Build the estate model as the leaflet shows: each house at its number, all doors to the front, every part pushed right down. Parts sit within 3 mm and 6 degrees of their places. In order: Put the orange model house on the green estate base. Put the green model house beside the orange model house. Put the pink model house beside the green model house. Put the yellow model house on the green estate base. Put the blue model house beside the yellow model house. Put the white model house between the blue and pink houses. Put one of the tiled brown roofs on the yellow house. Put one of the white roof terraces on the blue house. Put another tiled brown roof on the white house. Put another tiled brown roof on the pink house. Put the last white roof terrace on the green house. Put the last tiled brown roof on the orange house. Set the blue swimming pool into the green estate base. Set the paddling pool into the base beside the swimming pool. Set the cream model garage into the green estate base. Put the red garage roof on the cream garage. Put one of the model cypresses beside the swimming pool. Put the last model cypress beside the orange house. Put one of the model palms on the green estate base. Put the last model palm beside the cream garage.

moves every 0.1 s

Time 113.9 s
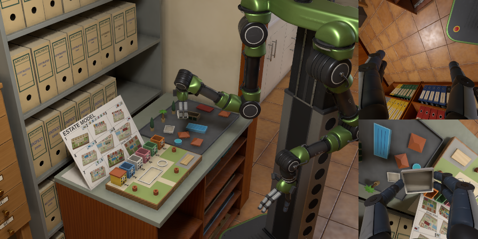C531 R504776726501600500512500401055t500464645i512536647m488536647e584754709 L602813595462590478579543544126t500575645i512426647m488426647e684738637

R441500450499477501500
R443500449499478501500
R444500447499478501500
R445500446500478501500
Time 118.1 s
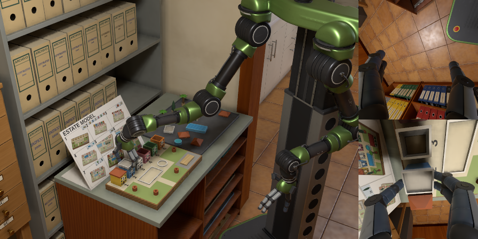C531 R441800656500600501587500450055t500464645i512536647m488536647e533737685 L602813595462590478579543544126t500575645i512426647m488426647e684737637

hold
hold
hold
hold
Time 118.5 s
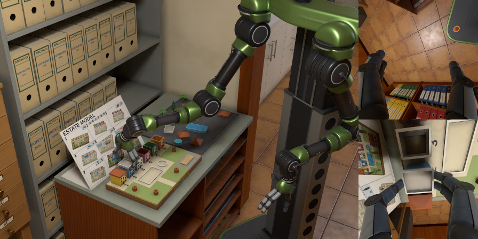C531 R441800656501600501587500450055t500464645i512536647m488536647e534738685 L602813595462590478579543544126t500575645i512426647m488426647e684737637

hold
R501500501
R501501501
R501502501
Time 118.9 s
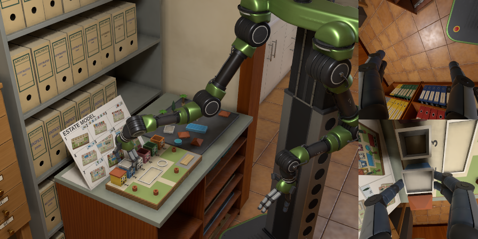C531 R441801656501600501587500450055t500464645i512536647m488536647e534738685 L602813595462590478579543544126t500575645i512426647m488426647e684737637

R501503500
R501503500
R500503500
R500502500
